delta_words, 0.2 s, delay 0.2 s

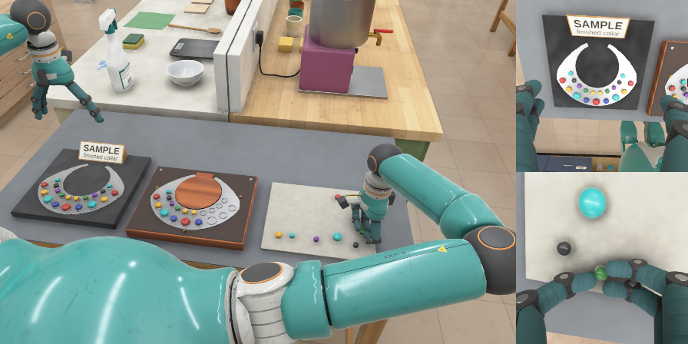R 262 747 601, -1 100 0, -14 0 99, 6, tips 0 -14 129, 12 11 131, -12 7 130. L -454 526 785, 0 100 0, 99 0 -15, 126, tips 0 75 145, 12 -74 147, -12 -74 147. Base. Camera 757, 0 67 74, 100 0 0

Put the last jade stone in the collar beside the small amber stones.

R left 37 up 39 away 4 close 2t500502500i500498500m500500500 L right 0 B500500500
